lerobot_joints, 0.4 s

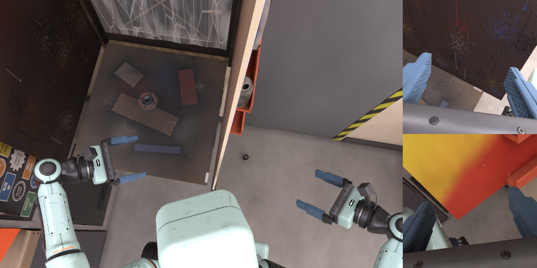R joints 11 -26 -10 109 40 87 96, 243 -208 395, 35 81 -48, 88 -46 -13, 94. L joints 5 -22 -26 104 42 90 75, 250 273 395, 43 -81 -39, -90 -42 -12, 94. Torso joints 339. Camera 83 60 1260, 29 5 -96, 17 -99 0
{"right_j1.pos": 10.9, "right_j2.pos": -25.7, "right_j3.pos": -10.3, "right_j4.pos": 108.6, "right_j5.pos": 39.9, "right_j6.pos": 86.6, "right_j7.pos": 95.6, "right_grip.pos": 100, "left_j1.pos": 4.6, "left_j2.pos": -22.4, "left_j3.pos": -26.3, "left_j4.pos": 103.6, "left_j5.pos": 41.8, "left_j6.pos": 90.1, "left_j7.pos": 75.1, "left_grip.pos": 100, "t1.pos": 339.2}

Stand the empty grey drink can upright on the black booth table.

{"right_j1.pos": 5.9, "right_j2.pos": -9.0, "right_j3.pos": -2.5, "right_j4.pos": 97.8, "right_j5.pos": 43.5, "right_j6.pos": 78.2, "right_j7.pos": 95.1, "right_grip.pos": 100, "left_j1.pos": 4.6, "left_j2.pos": -22.3, "left_j3.pos": -26.3, "left_j4.pos": 103.5, "left_j5.pos": 41.9, "left_j6.pos": 90.1, "left_j7.pos": 75.1, "left_grip.pos": 100, "t1.pos": 339.2}
